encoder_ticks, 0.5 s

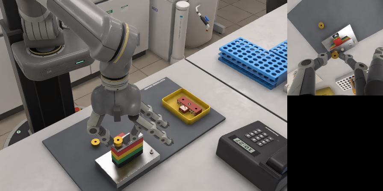R joints 23 39 36 65 -52 99 -84, 708 -31 131, 1 0 -100, 45 89 0, 20, tips 0 -23 176, 30 121 160, 0 20 178, -30 122 160. Torso joints 593. Base. Camera 1232 -297 769, -64 41 -65, 53 85 2
2310,2488,2460,2791,1455,3171,1093,20,0,-23,176,30,121,160,0,20,178,-30,122,160,593,0,0,2048

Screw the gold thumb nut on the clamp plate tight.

2261,2471,2370,2788,1514,3162,1687,4,0,-10,171,30,109,170,0,-1,170,-30,107,170,593,0,0,2048
